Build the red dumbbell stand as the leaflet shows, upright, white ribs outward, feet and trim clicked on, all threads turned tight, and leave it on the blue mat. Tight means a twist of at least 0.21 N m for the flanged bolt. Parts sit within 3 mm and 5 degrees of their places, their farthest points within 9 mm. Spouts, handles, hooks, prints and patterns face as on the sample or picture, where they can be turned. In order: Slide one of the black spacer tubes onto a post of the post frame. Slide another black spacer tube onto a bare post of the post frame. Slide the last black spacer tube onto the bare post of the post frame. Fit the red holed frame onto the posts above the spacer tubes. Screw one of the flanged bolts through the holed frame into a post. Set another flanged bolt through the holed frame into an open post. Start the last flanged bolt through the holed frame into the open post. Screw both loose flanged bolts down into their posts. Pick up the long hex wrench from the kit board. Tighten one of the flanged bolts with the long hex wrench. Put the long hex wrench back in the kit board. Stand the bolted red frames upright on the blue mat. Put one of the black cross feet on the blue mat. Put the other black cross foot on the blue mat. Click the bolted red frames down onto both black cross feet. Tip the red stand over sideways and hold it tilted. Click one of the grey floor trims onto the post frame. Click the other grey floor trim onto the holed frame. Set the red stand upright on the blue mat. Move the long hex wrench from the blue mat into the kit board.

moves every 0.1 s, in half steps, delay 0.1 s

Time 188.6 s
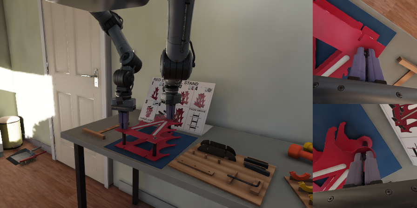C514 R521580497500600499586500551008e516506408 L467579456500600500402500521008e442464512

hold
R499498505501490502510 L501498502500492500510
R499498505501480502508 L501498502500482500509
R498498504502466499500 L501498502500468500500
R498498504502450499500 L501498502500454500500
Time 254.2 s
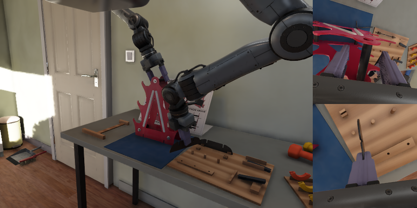C514 R528581428527594523563500423002e573488366 L507532483544590495578459453059e426428526

R406504554498480501500
R410502559500484500500
R409502557500484500500
R410502559500484500500
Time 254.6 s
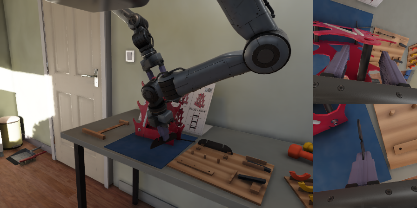C514 R507582440524594526574500433002e562498380 L507532483544590495578459453059e426428526

R409502557500486500500
R414504554500486500500
R421508550501486502500
R438522540501488502500
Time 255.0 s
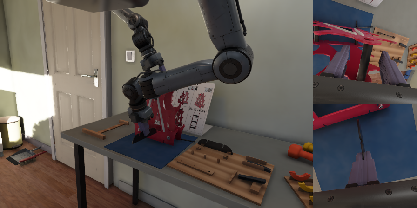C514 R488583453521594528581500442002e548505392 L507532483544590495578459453059e426428526

R460540526500492500500
R482544513
R495534503
R500520500
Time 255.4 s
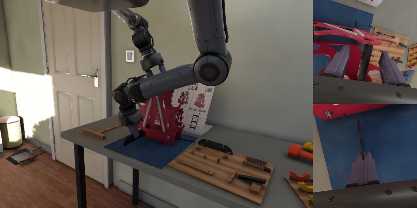C514 R480591458519594529584500446002e541506397 L507532483544590495578459453059e426428526

hold
hold
hold
R502502499
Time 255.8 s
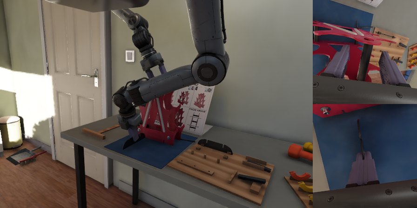C514 R480593458519594530584500446002e540506397 L507532483544590495578459453059e426428526

R500508500
R500514500
R500514500
R499510498
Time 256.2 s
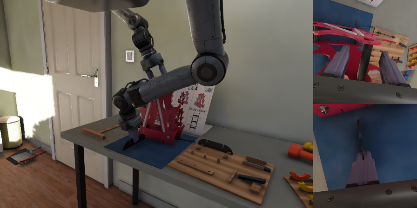C514 R480595458519594529584500446002e539506397 L507532483544590495578459453059e426428526

hold
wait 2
R500502500500500500518
hold
hold
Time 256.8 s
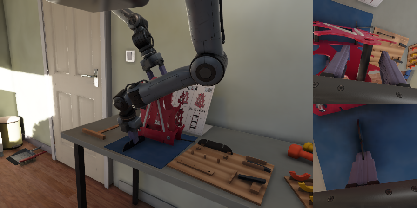C514 R480596458519594529584500446002e539507397 L507532483544590495578459453059e426428526

hold
hold
hold
R499494498
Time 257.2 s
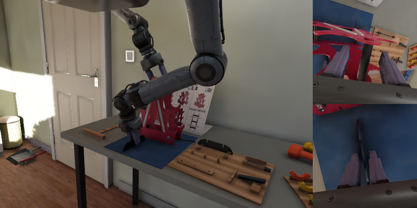C514 R480596458519594529584500446020e539507397 L507532483544590495578459453059e426428526

R497484495
R497464490
R493442488
R496436486
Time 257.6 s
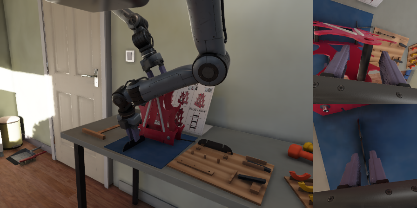C514 R479588456519594529584500446020e542506396 L507532483544590495578459453059e426428526

R508444486502498499500
R530460480503496498500
R555482467503496498500
R574496456505494497500
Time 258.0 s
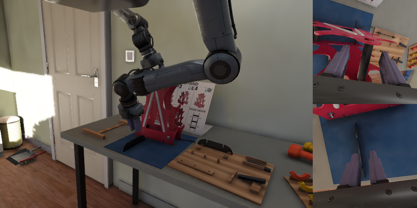C514 R485579451519593532585501448020e552502393 L507532483544590495578459453059e426428526

R586500448507492496500e589446500
R591500450507490496500
R592502447507490496500
R592502447507492496500
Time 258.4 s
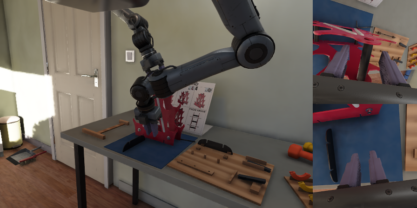C514 R505579439519590538589501454020e571488397 L507532483544589495578459453059e426428526

R592502447507492496500e550422552
R590500453505486497500e543444505
R590498464505480497500e548464441
R591494476505476497500e554460407
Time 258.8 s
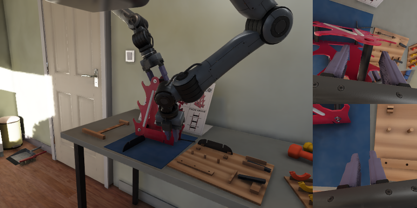C514 R525579430517588545593501464020e583474396 L507532483544590495578459453059e426429526

R591490504505464497500e554440404
R591484531503452498500e549426407
R586482546502444499500e540426422
R581480554500440500500e528436441
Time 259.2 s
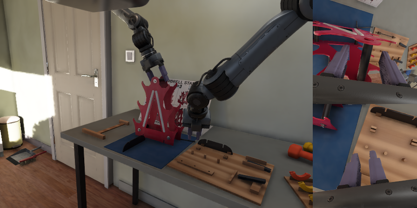C514 R545576435502586550600499497020e593460377 L507532483544589495578459453059e426428526

R577478559498438501500e517452459
R576478557498438501500e511464479
R575480555499440503500e508476505
R570488551499442503500e503490528
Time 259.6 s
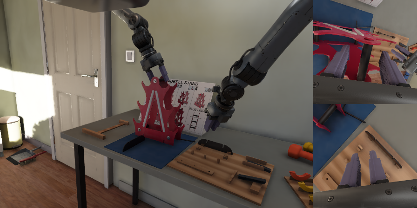C514 R562571447479587545590500543020e596452372 L507532483544590495578459453059e426428526

R555510541498446501500e499504552
R540530532500450500500
R525544522500458500500
R515544514500468500500
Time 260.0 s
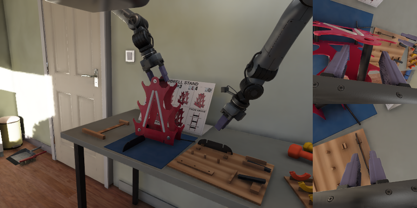C514 R572576455463586534568500573020e594455386 L507532483544590495578459453059e426428526

R509534507500478500500
R504520502500488500500
R503508501
hold
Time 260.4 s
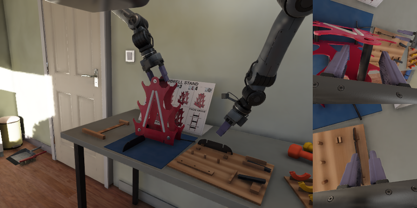C514 R573582456459586530559500581020e592458392 L507532483544590495578459453059e426428526

hold
R495508496500500500497
R492516491
R484530484499502498500
R479538480
